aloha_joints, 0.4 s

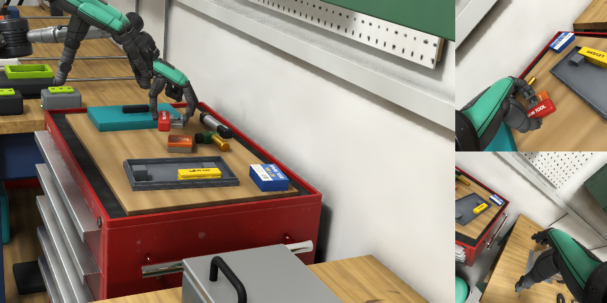R joints 130 78 -69 127 101 -105 51, 328 -260 317, 0 0 -100, 100 0 0, 96, tips 15 -12 123, 21 106 124, 4 106 125, -13 107 122, -28 104 102. L joints 81 63 -67 108 67 -72 36, 542 234 95, 0 0 -100, -99 17 0, 53, tips 15 -12 124, 24 -80 125, 7 -80 125, -10 -42 56, -22 -42 51. Torso joints 284. Base. Camera 223 -1207 570, 29 89 -35, 96 -28 8
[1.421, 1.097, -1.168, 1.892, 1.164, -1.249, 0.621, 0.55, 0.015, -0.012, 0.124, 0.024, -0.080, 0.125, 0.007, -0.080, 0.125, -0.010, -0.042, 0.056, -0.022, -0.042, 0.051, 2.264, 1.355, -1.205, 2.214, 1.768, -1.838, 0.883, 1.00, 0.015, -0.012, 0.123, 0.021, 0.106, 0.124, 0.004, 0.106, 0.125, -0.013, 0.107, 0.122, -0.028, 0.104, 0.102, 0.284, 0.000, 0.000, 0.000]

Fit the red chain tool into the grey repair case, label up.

[1.497, 0.894, -1.254, 1.979, 0.927, -1.628, 1.298, 0.40, 0.016, -0.032, 0.121, 0.023, -0.071, 0.124, 0.006, -0.070, 0.123, -0.010, -0.042, 0.056, -0.022, -0.041, 0.051, 2.266, 1.354, -1.203, 2.212, 1.770, -1.840, 0.884, 1.00, 0.015, -0.012, 0.123, 0.021, 0.106, 0.124, 0.004, 0.106, 0.125, -0.013, 0.107, 0.122, -0.028, 0.104, 0.102, 0.283, 0.000, 0.000, 0.000]
